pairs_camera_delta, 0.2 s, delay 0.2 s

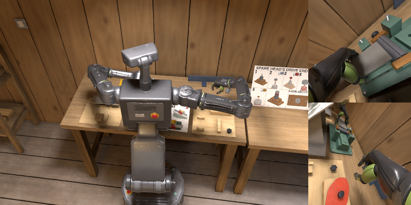R 427 -81 1916, -16 55 82, -72 -64 28, 14, tips 15 26 124, 15 67 125, 6 43 74, -10 40 66, -21 39 59. L -71 -106 2065, 0 69 72, -18 71 -68, 66, tips 17 -7 124, 21 -89 125, 4 -86 125, -13 -90 121, -27 -89 109. Base. Camera 1501, -3 -70 -72

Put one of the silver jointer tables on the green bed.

R: position x=+0 y=-1 z=+1 thumb thumb_x=+0 thumb_y=+0 thumb_z=+0 index index_x=-1 index_y=+0 index_z=+0 middle middle_x=+0 middle_y=+1 middle_z=+0 ring ring_x=+0 ring_y=+0 ring_z=+0 little little_x=+1 little_y=+1 little_z=+0 | L: position x=+0 y=+2 z=+3 rotation rx=+0.0 ry=-0.1 rz=+0.1 grip=+25 thumb thumb_x=+0 thumb_y=+15 thumb_z=-1 index index_x=+0 index_y=-13 index_z=+0 middle middle_x=+0 middle_y=-12 middle_z=+0 ring ring_x=+0 ring_y=-11 ring_z=+0 little little_x=+0 little_y=-11 little_z=-4 | base forward=+0 left=+0 turn_left=+0.0
